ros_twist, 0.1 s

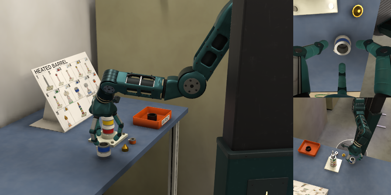R 237 442 83, 1 1 -100, -91 -42 -1, 70, tips 0 -43 152, 37 22 152, -37 22 152. Base. Camera -1011 436 652, 94 -11 -32, -12 -99 0

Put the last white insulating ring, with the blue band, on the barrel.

twist: {linear: {x: -0.004, y: -0.002, z: -0.005}, angular: {x: -0.06, y: -0.01, z: 0.06}}
gripper: {position: 0.070}
thumb: {thumb_x: 0.000, thumb_y: 0.000, thumb_z: 0.000}
index: {index_x: 0.000, index_y: 0.000, index_z: 0.000}
middle: {middle_x: 0.000, middle_y: 0.000, middle_z: 0.000}
cmd_vel: {linear: {x: 0.000, y: 0.000}, angular: {z: 0.00}}
